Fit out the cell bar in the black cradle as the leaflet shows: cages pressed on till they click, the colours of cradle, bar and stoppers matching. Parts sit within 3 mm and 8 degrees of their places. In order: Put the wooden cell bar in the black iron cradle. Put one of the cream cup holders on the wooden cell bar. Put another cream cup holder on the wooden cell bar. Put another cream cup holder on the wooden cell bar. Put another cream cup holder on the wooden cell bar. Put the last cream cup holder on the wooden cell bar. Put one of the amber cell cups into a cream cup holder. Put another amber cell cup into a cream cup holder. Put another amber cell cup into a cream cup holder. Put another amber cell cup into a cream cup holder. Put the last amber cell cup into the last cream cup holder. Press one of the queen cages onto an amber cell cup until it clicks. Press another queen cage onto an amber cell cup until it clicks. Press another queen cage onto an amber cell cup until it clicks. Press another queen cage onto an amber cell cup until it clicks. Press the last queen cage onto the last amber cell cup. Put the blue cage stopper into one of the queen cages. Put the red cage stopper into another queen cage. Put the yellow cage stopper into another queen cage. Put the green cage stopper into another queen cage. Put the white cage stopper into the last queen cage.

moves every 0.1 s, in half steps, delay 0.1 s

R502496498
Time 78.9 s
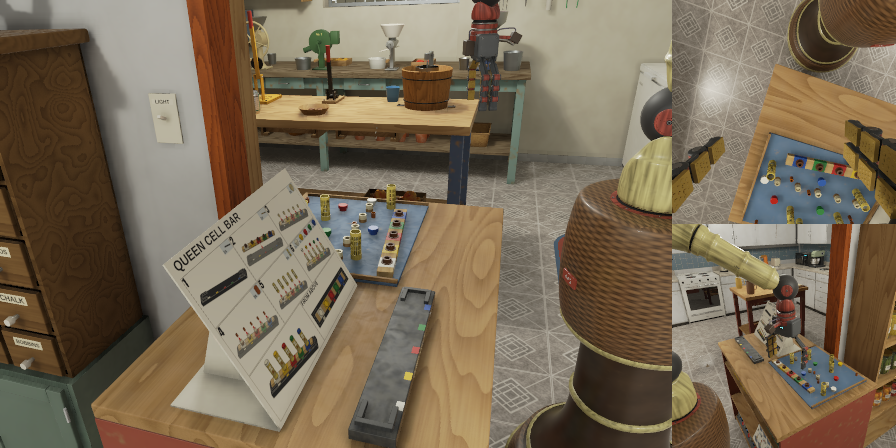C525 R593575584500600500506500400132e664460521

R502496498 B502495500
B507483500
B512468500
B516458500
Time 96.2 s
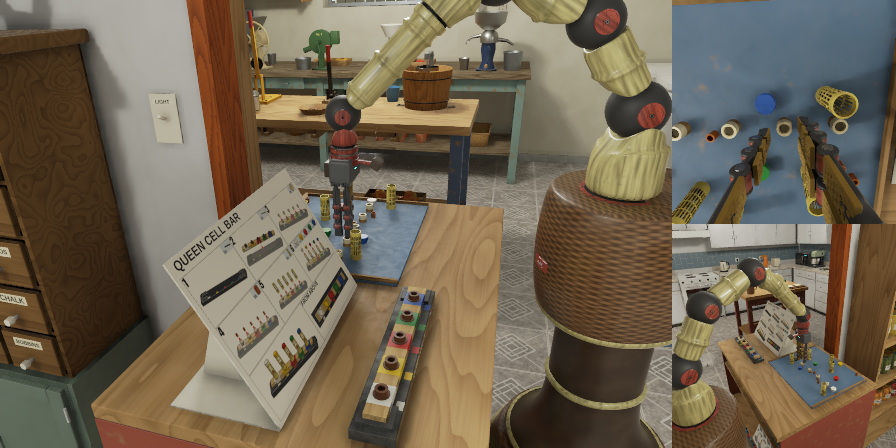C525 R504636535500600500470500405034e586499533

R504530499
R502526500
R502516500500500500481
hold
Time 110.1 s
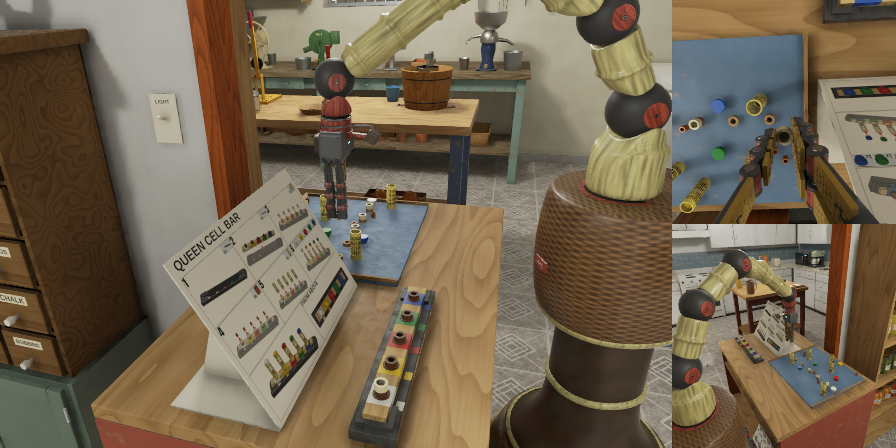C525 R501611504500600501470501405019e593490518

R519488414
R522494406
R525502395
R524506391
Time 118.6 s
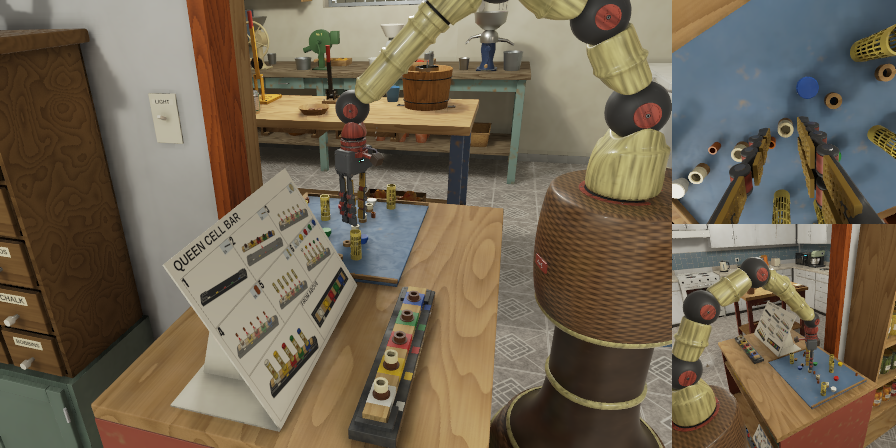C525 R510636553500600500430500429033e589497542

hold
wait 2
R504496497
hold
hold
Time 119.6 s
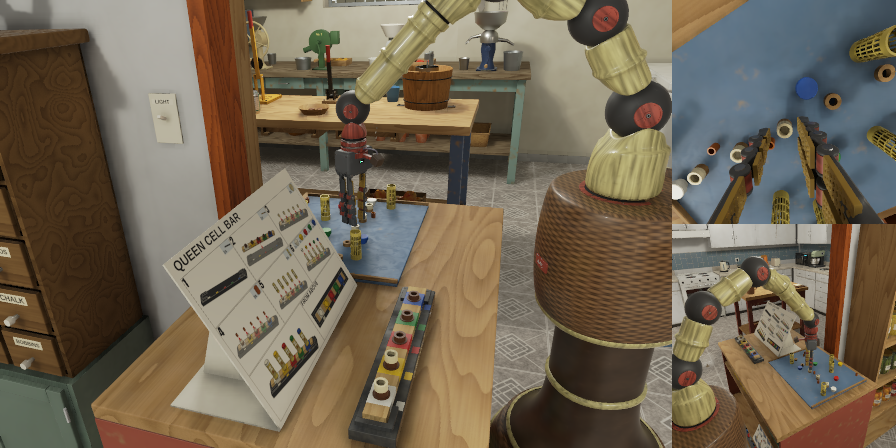C525 R510638553500600500430500429033e587498542

R500520500500500500481
hold
R504500499
hold
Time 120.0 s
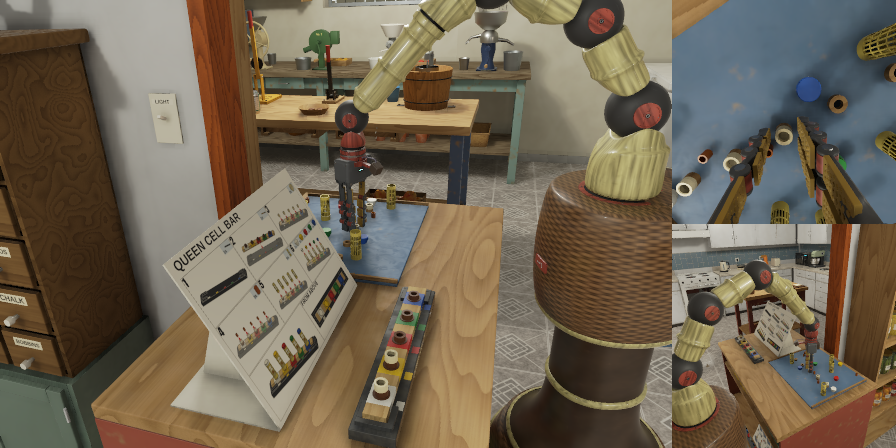C525 R510641553500600500430500429032e586500542

hold
hold
hold
R502496500
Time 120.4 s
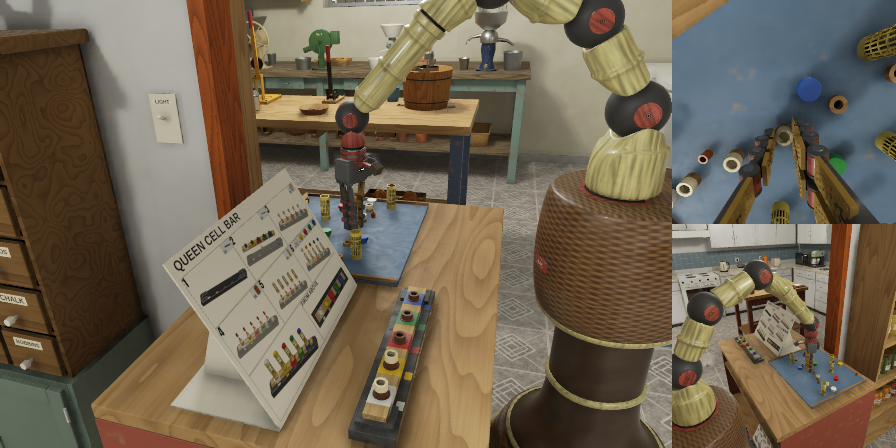C525 R510642553501600500430500429020e586500542

hold
R502496500500500500490
R502494500
R502478500
R504458497
R505442491
R507438483
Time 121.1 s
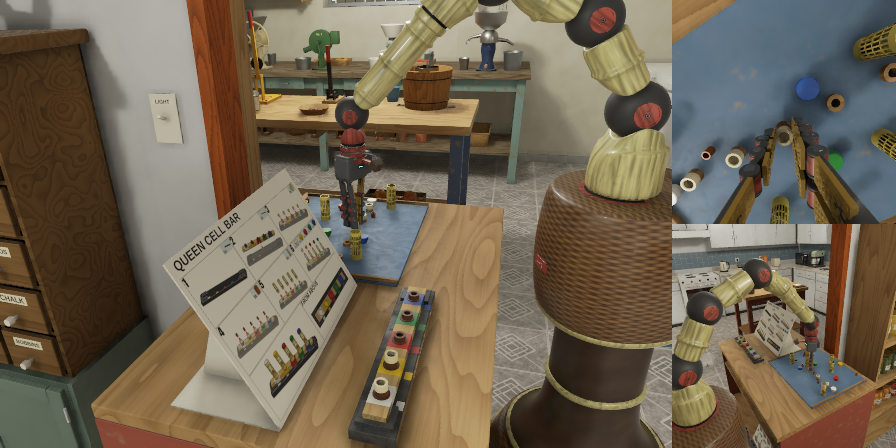C525 R510635552500600500430500429019e589496541

R508442472
R510448462
R513458452498498500500
R516464443498496500500
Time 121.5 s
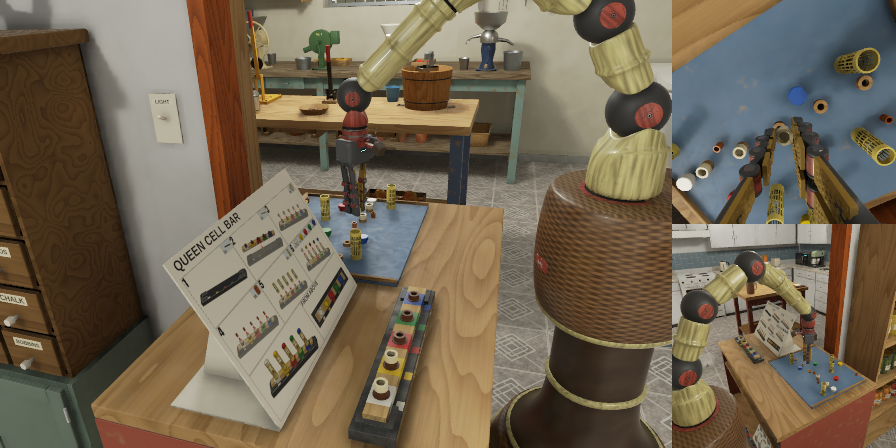C525 R512626546500600500430500429019e594490537

R520472432500494500500
R523478424500490500500
R527486409500488498500
R527490399498486498500
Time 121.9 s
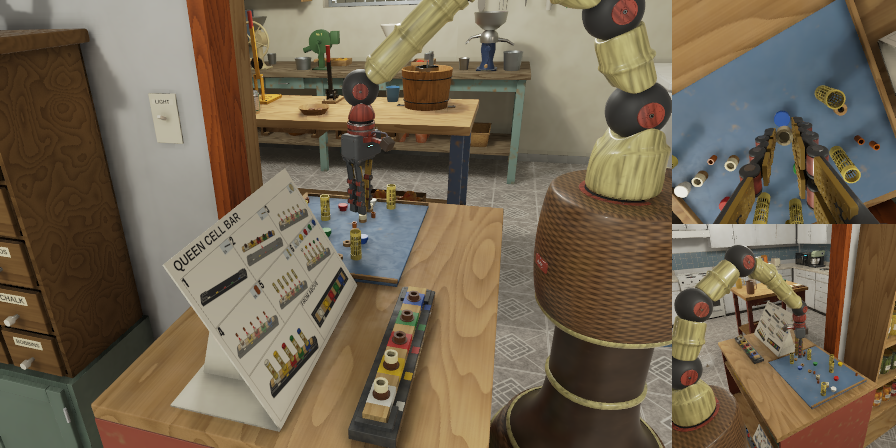C525 R516621530500600500435500424019e599486530

R528496391498486500500
R526496389498484500500
R523496387498484500500
R521496388498484498500
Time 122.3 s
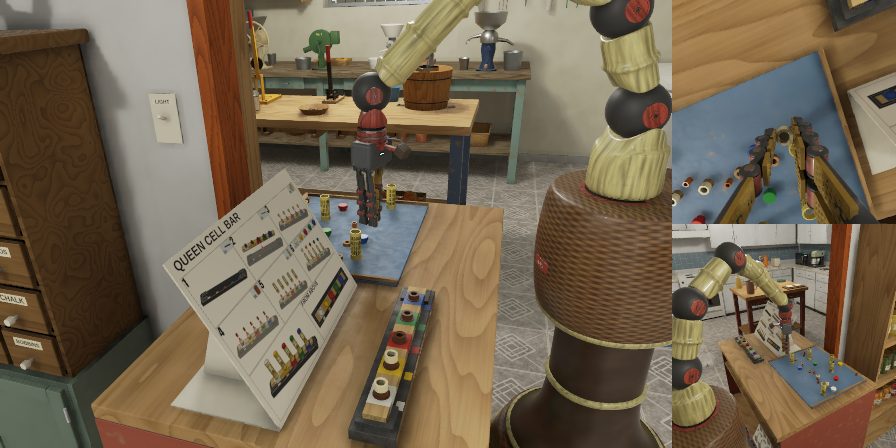C525 R521621510500600500442500418019e602485520

R517496388498484498500
R515498388498484500500
R513498389498486500500
R511496389498486500500
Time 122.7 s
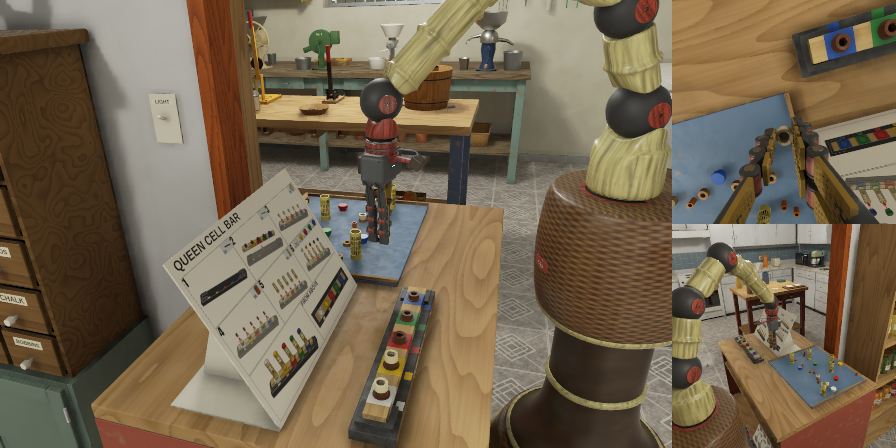C525 R524621487500600500451501413019e603486509

R507494388498484500500
R505496388498484500500
R503496388498484500500
R503496388498486500500
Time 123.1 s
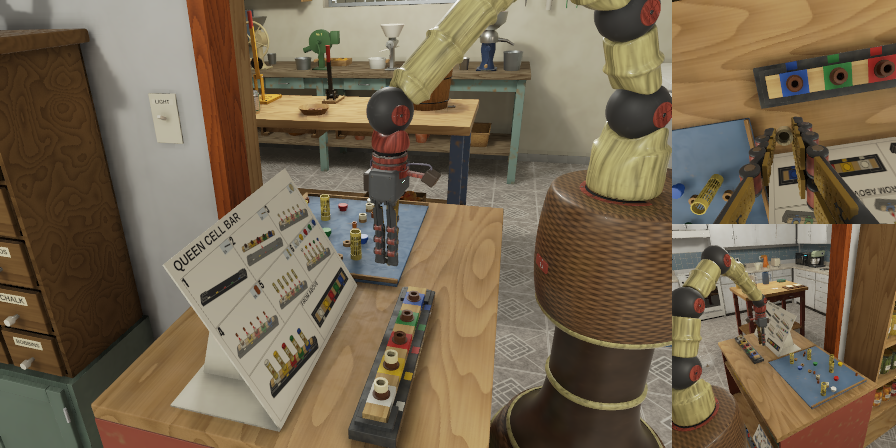C525 R525621461500600501462501407019e602489498

R503496388498486500500
R503498388498488500500
R502500392498492500500
R504506404498496500500
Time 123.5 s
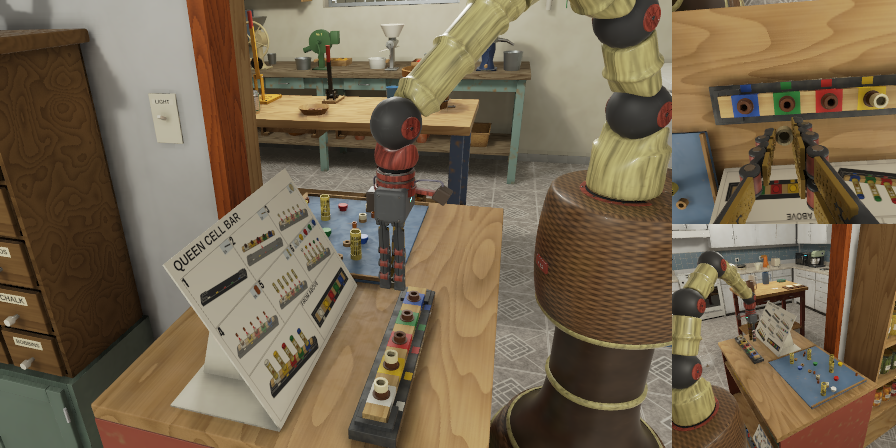C525 R525621439501600501470501405019e600495487

R503514429
R503520453
R503522479
R501518496
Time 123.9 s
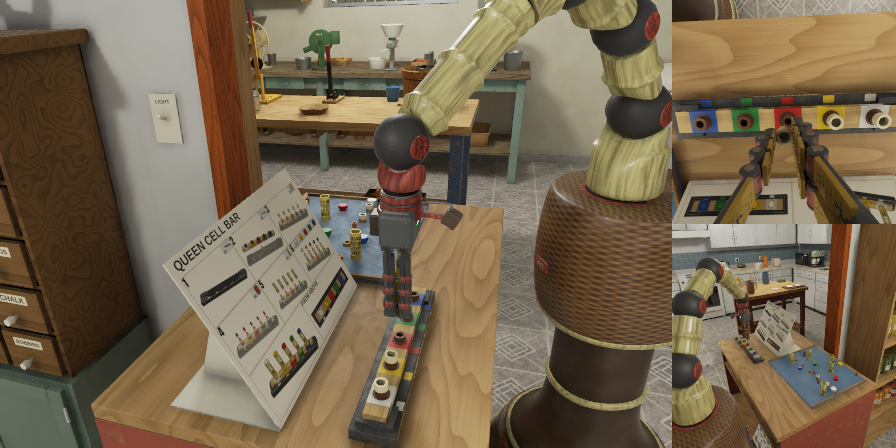C525 R526625427501600501470501404019e599501480

hold
R503500504
Re486506490
hold
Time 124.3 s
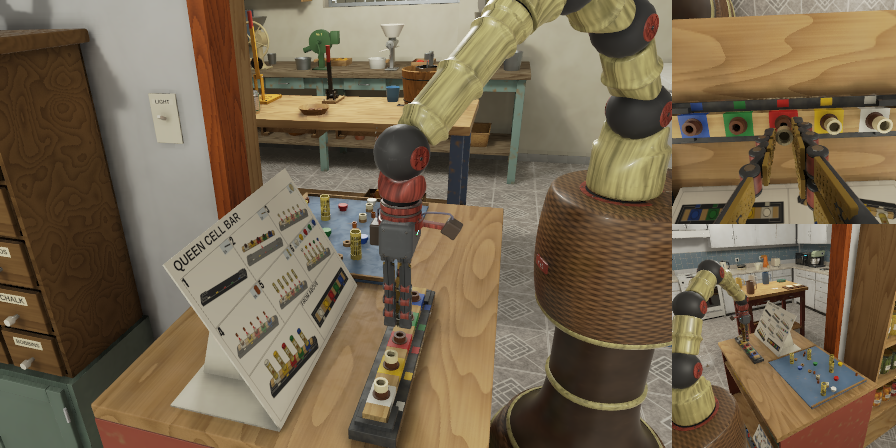C525 R526627427500600500470500404019e598501480

hold
hold
hold
hold
R503498506
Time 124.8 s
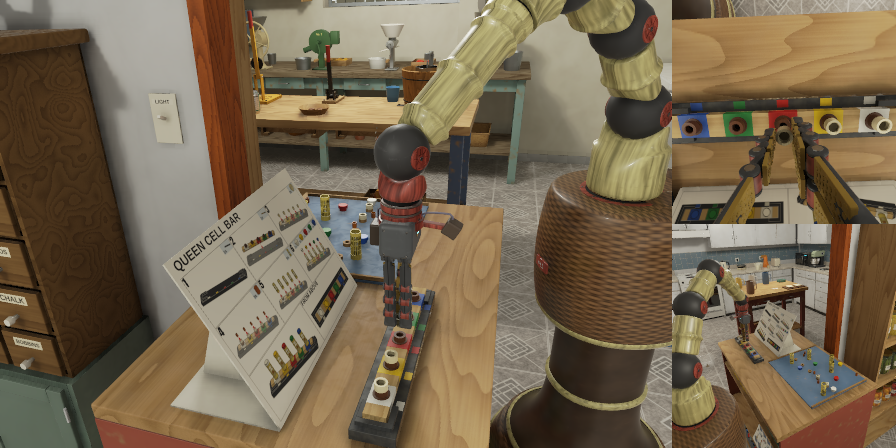C525 R526627427500600500470500404019e598501480

hold
hold
hold
R502502502
R504510501
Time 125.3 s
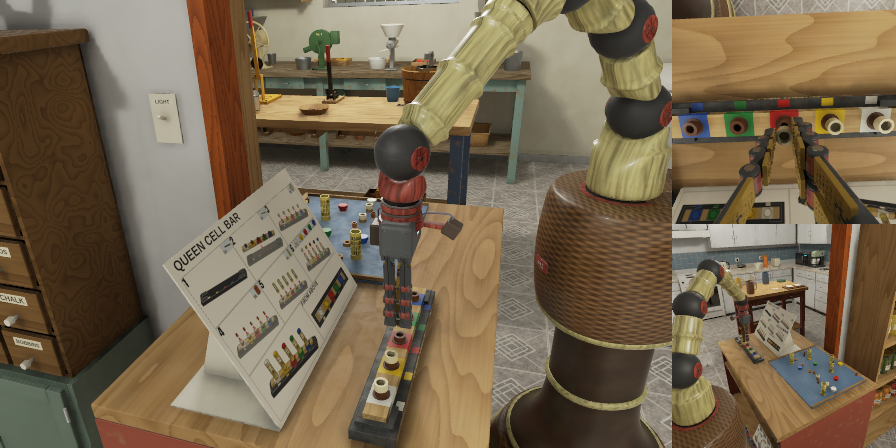C525 R526627428500600500470500404019e598501480

R505516503
R502516502
R500512502
R502508502
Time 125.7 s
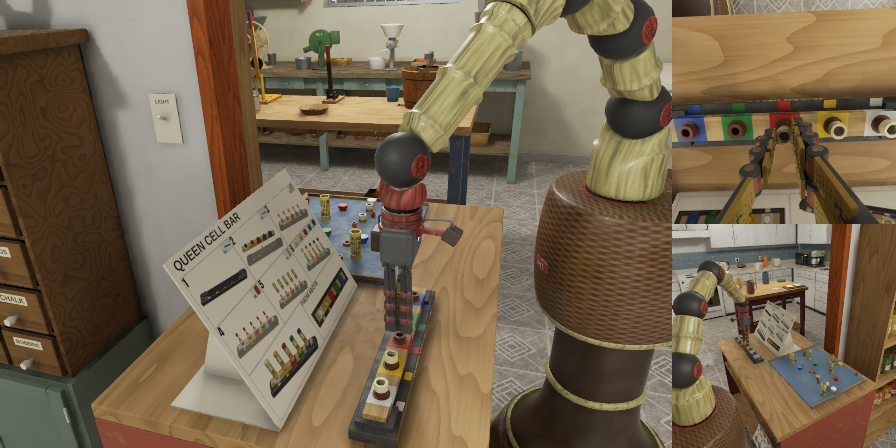C525 R526631428501600500470500404019e597503479

R503508504
R503508504
R502506502
hold
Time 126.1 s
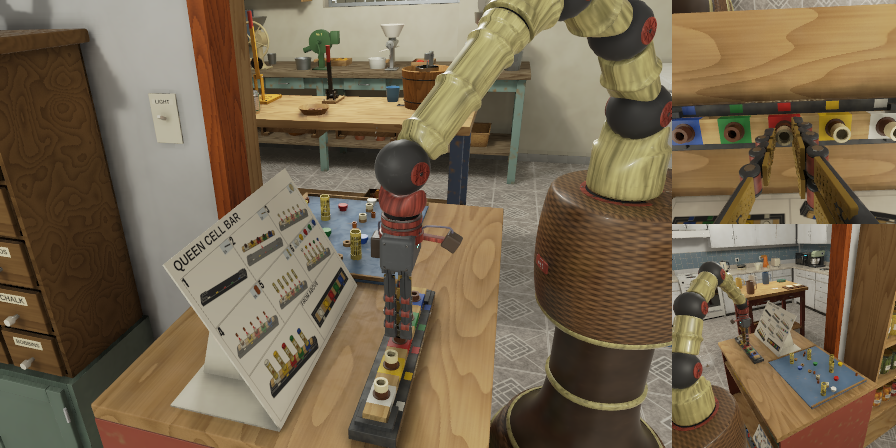C525 R526633428501600500470500404019e596504479

hold
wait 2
R503496504500500500510
R503496504500498500509
hold
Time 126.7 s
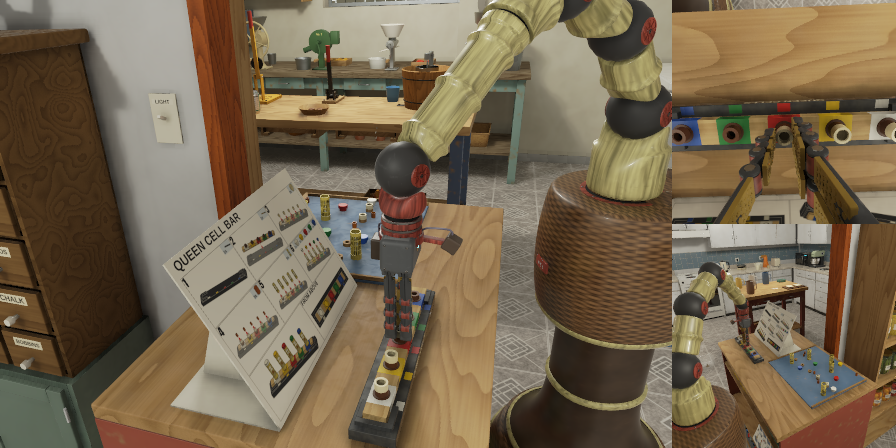C525 R526633428500600500471500404020e596504479

hold
hold
hold
hold
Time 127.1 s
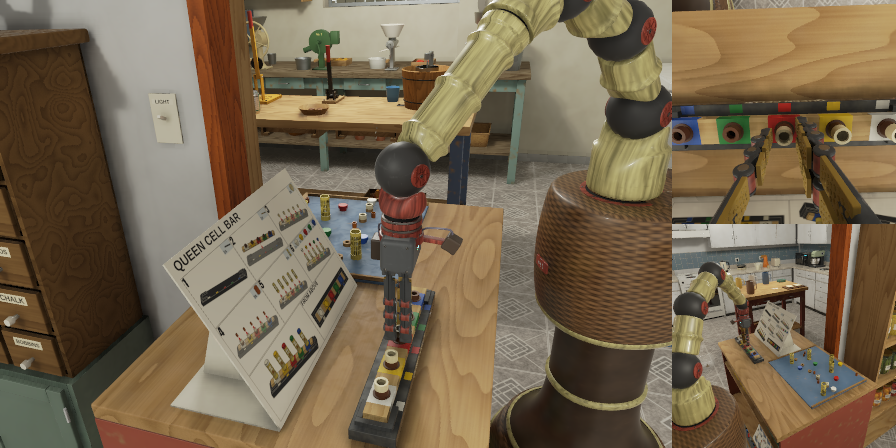C525 R526633428501600500471500404028e596504479

R502494502
R501478506
R500462516
R498456539
R498464565
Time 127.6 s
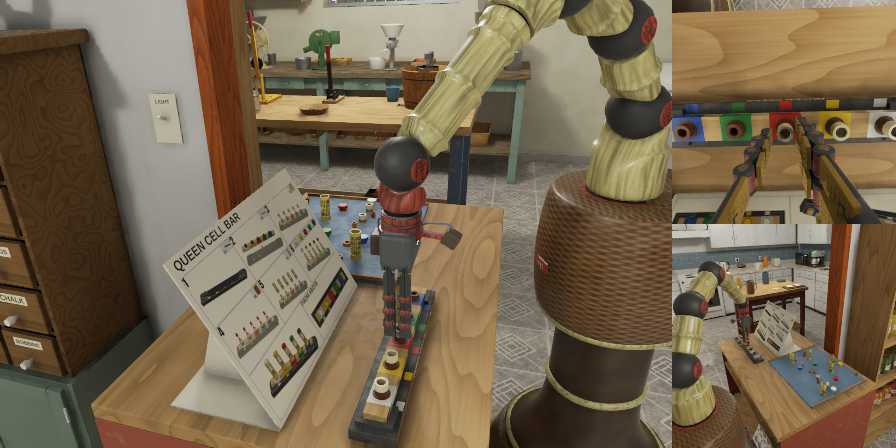C525 R526628431500600500471500404028e598500482

R496478594
R494486610500500500505
R494492620
R494490620
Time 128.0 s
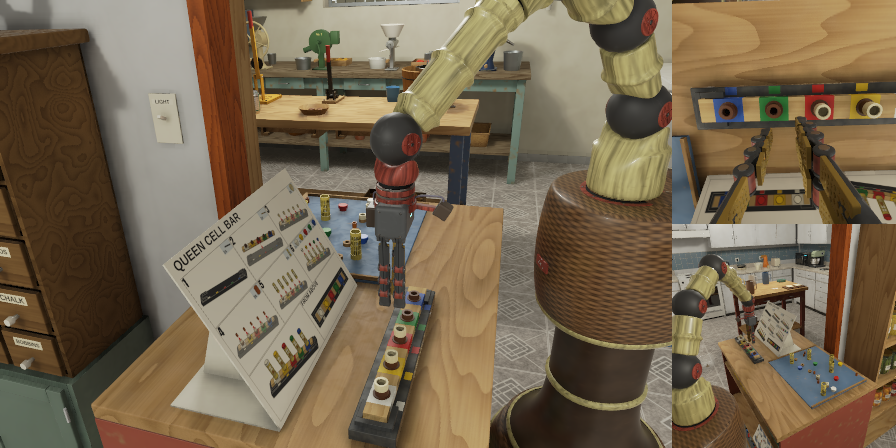C525 R524626448500600499471500404028e599493493

R494490620
R496492620
R494492620
R494492620500502500500
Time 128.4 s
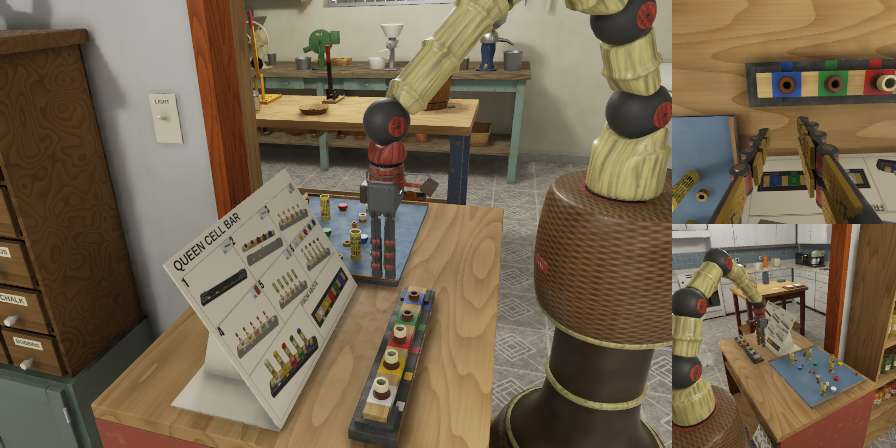C525 R523625472500600499471499404033e599489504

R494492620
R494492622
R494492620
R494490620
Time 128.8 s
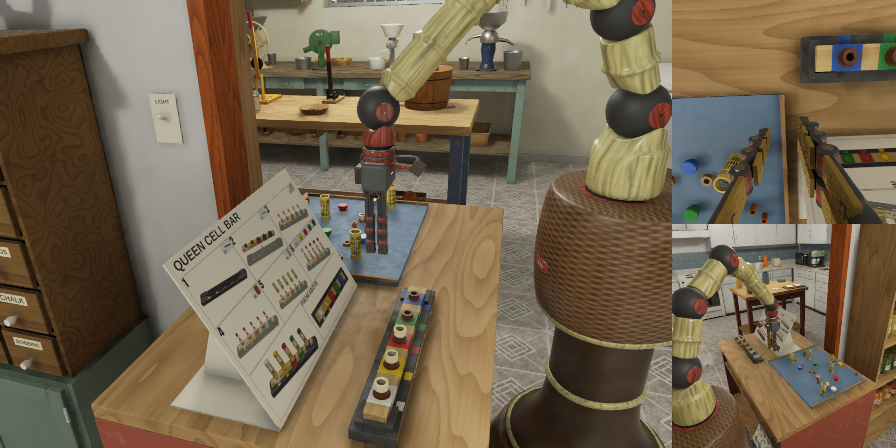C525 R521624496500600498470499404033e600486516

R494492620
R494492620
R494492620
R494490620
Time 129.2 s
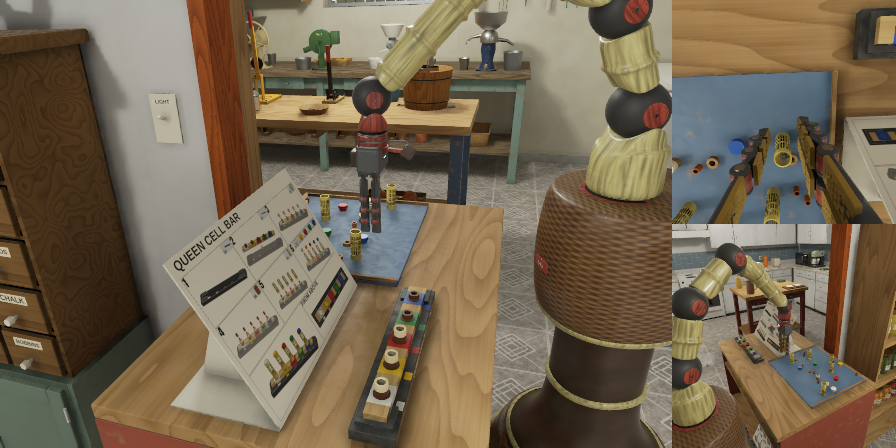C525 R519623519500600498470499404033e600485527

R494490620
R494492620
R493498616
R494502610
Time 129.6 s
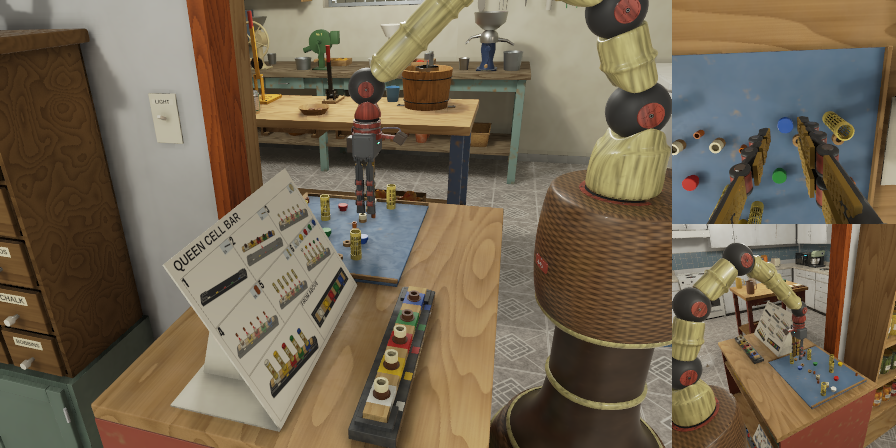C525 R518622543500600498471498404033e599486538

R495510602
R496516592
R497524575
R499532559
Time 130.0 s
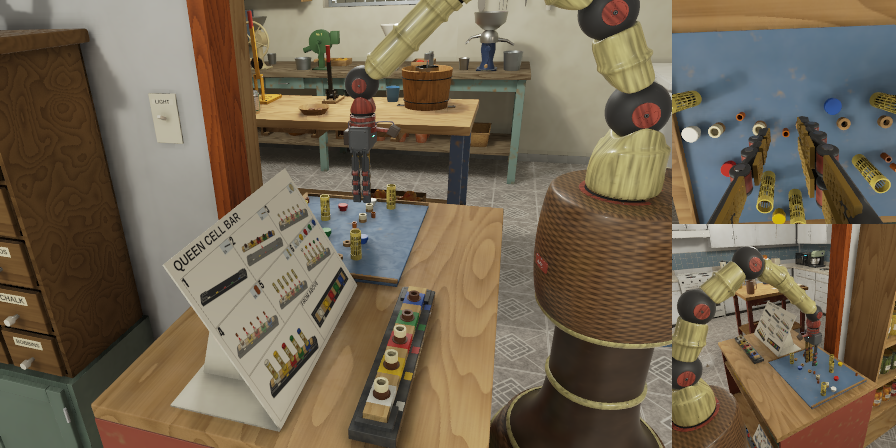C525 R516624563501600498470498404033e596490547

R500540538
R501544522
R501536508
R502522502
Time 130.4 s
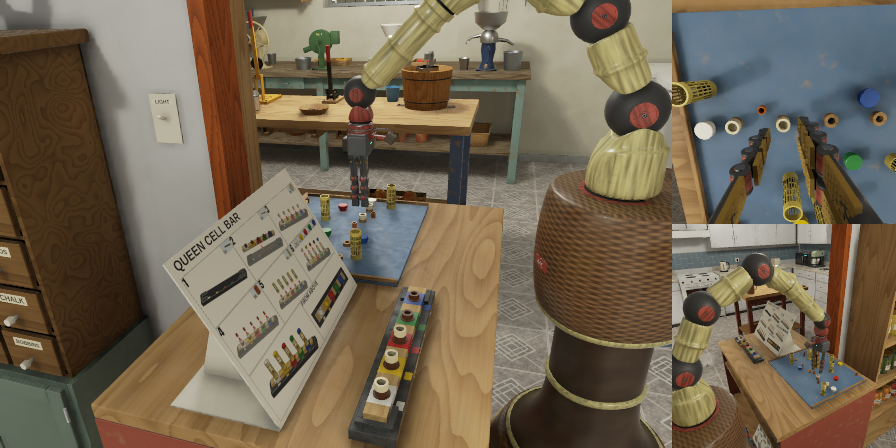C525 R516633571501600498470499404033e592495551

R502508498
R504500497
hold
hold
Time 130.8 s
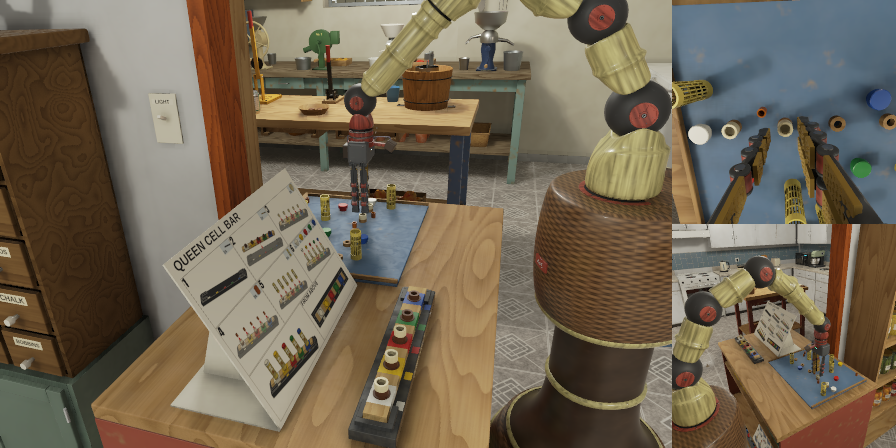C525 R516635571500600499470499404033e592496551

hold
R502498498
R501498496
R501498494
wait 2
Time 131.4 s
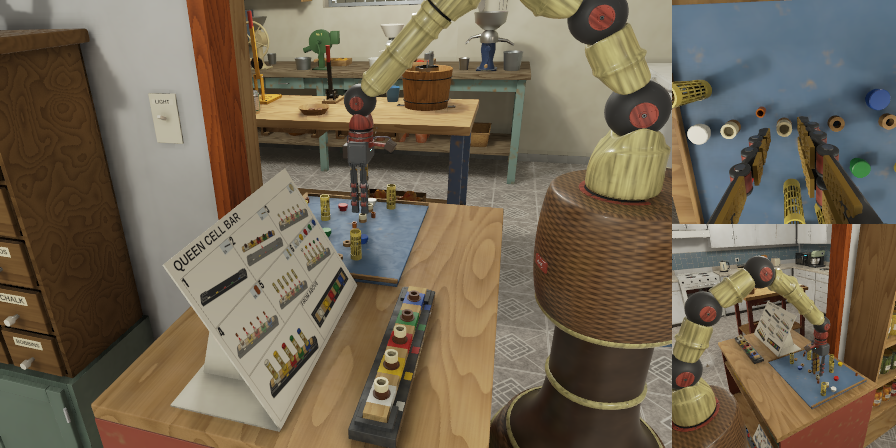C525 R515636570500600499470499404033e592496551

hold
R504512499502502500500
R504526499
R504532499
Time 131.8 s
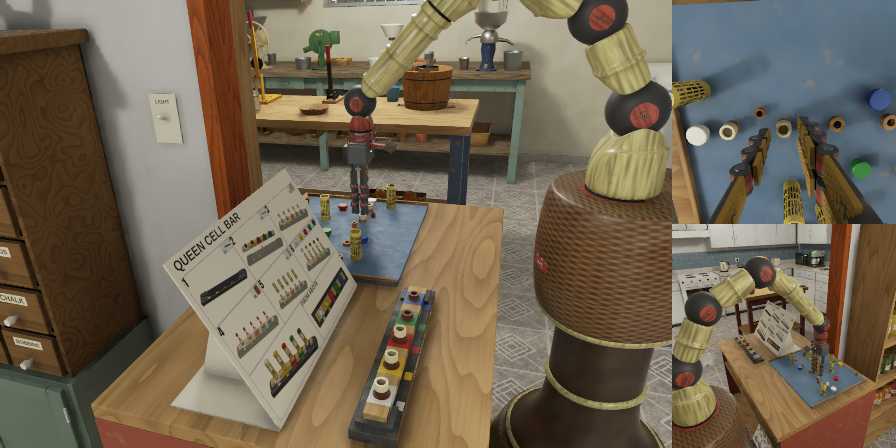C525 R516638570501600500470500405033e590498551

R500520500500500502481
R502508500
hold
hold
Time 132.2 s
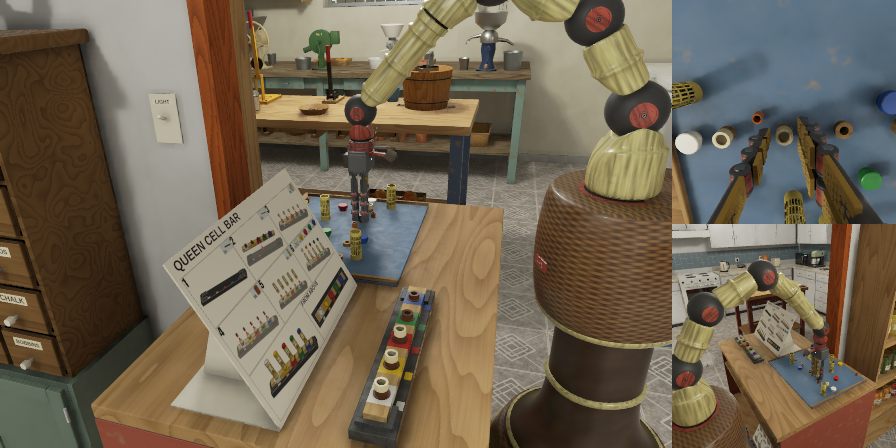C525 R516642570500600500470500405032e589499551

hold
R502496498
hold
hold
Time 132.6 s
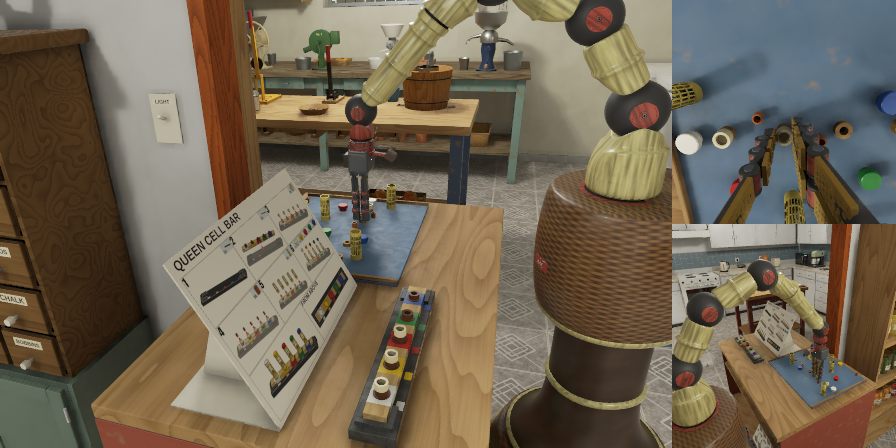C525 R516642570500600500470500405020e589499551

hold
R502496500500500500490
R502492500
R502478498
R501460496
R503444491
R506440483
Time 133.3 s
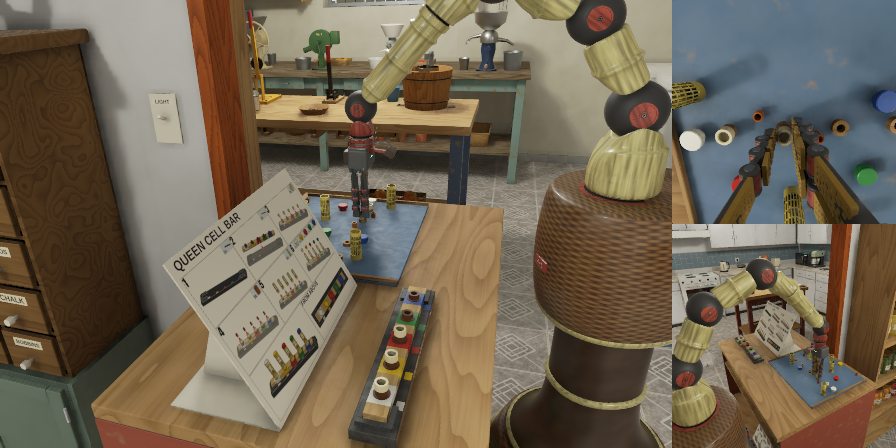C525 R515637570500600500470500405020e592496550

R508444471
R506450459
R506456446
R509464436
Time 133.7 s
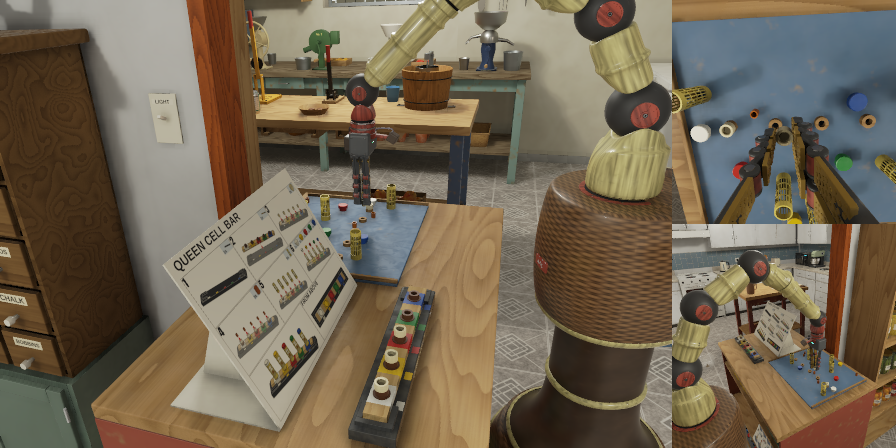C525 R516626564500600500470500405019e597490545

R513472425
R513478415
R512482405
R513488397
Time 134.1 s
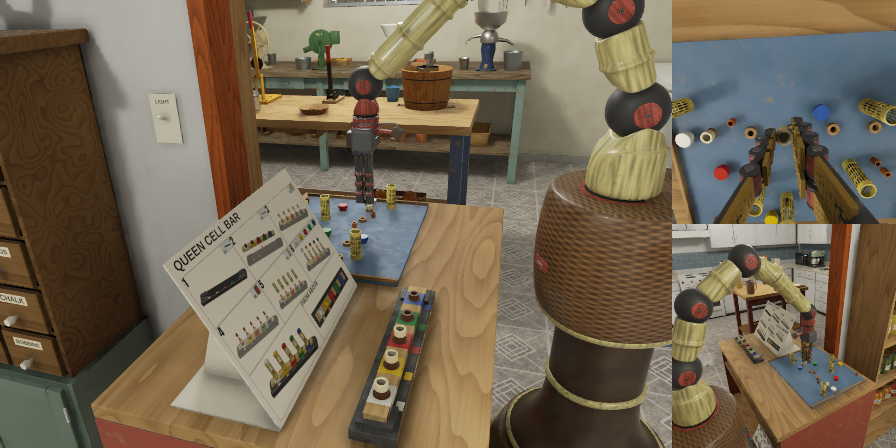C525 R519621546500600501470500405019e600486537

R514492391
R517496388
R517498386
R515496386
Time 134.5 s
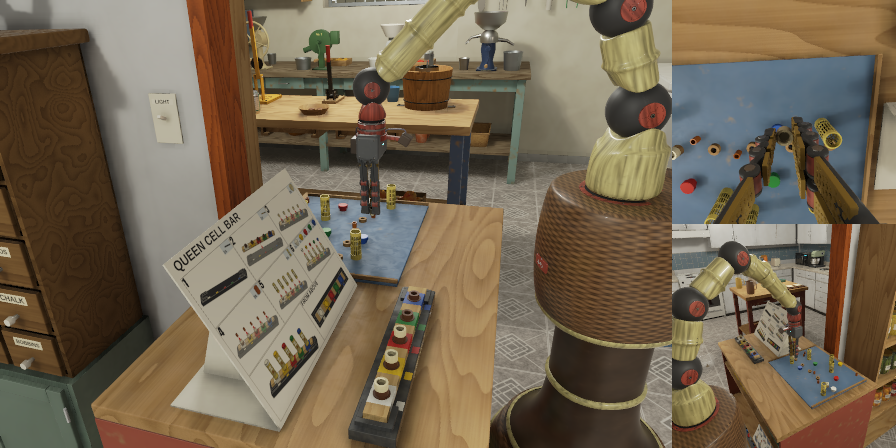C525 R521621527500600501470501405019e602484527

R515496386
R515496388
R515498388
R515498388
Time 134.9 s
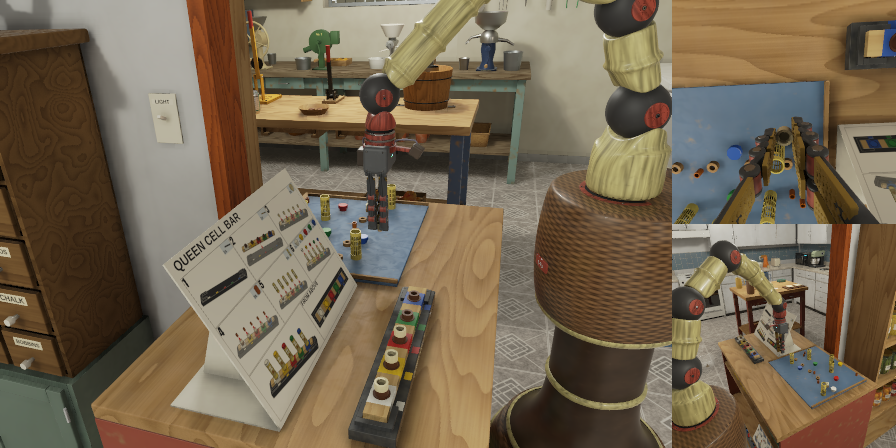C525 R524621503500600501470501405019e604484517

R515496386
R513496387
R513496389
R515496388
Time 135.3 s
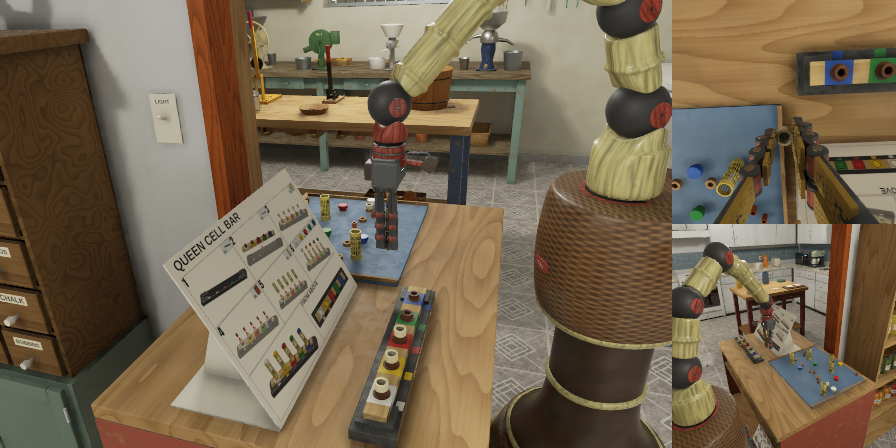C525 R527621480500600501470501405019e604485506

R515496388
R515496388
R514500395
R512504405
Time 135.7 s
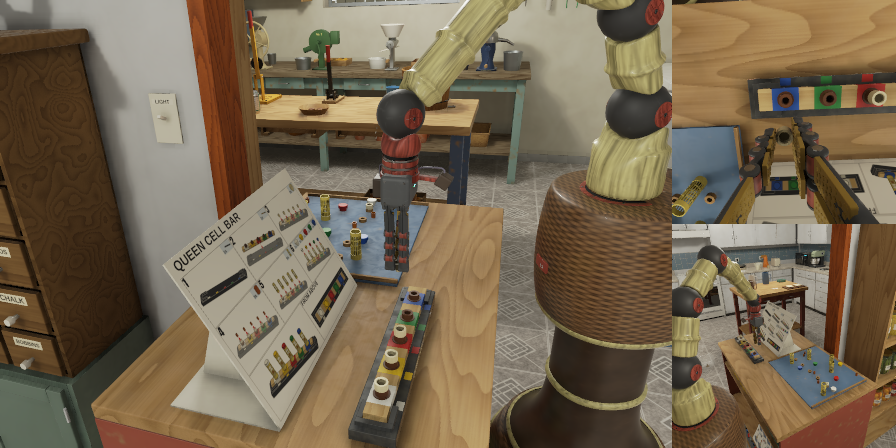C525 R530621458500600501470501405019e604489495

R509514428
R509524454
R505524479
R503518495
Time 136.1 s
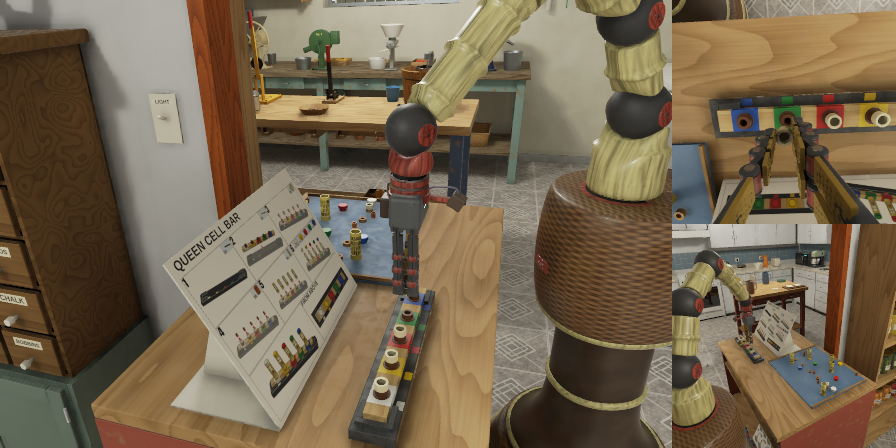C525 R531625444500600501470501405019e603493489

Re482508489
R503502504
hold
hold
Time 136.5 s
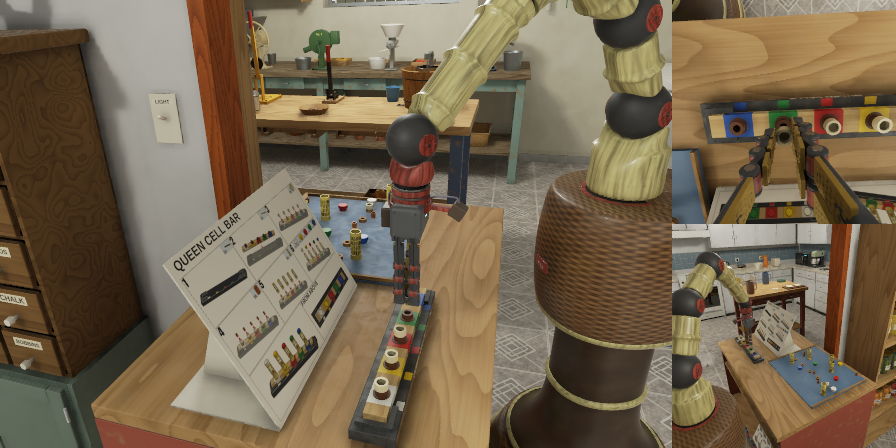C525 R531627443500600500470500405019e602493488

hold
hold
hold
R503496506
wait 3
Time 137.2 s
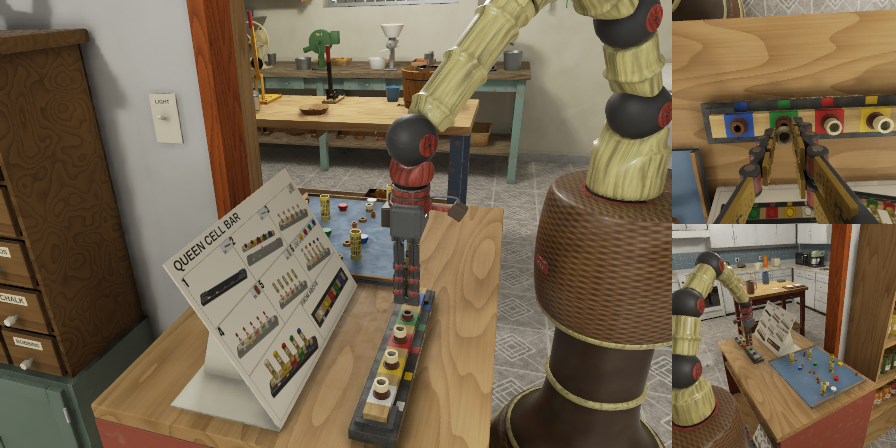C525 R531627444500600500470500405019e602493489

R502502502
R502510502
R502516502
R500516502
